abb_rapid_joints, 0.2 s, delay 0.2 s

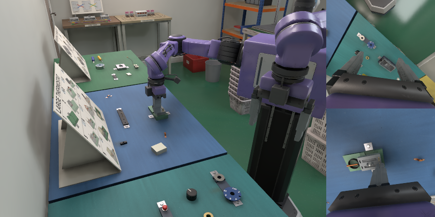R joints 110 97 71 124 -55 -111 92, 379 -405 896, 2 1 -100, 49 87 2, 0. L joints 147 8 36 75 5 -97 62, 538 105 1099, 0 0 -100, 0 100 0, 94. Torso joints 688. Camera 1083 215 1426, -67 -56 -49, -63 77 -2
T_ROB_R: MoveAbsJ [109.9,97.0,70.9,123.9,-55.4,-110.6,92.5], vmax, fine, tool0;
T_ROB_R: g_MoveTo 0.0;
T_ROB_L: MoveAbsJ [146.7,7.7,35.6,75.0,5.0,-97.3,61.6], vmax, fine, tool0;
T_ROB_L: g_MoveTo 94.0;
Set_torso [688.0];

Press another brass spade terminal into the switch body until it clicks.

T_ROB_R: MoveAbsJ [109.5,96.5,70.1,123.2,-56.1,-110.4,92.2], vmax, fine, tool0;
T_ROB_L: MoveAbsJ [146.2,6.8,35.8,73.7,5.6,-98.2,62.0], vmax, fine, tool0;
Set_torso [686.3];
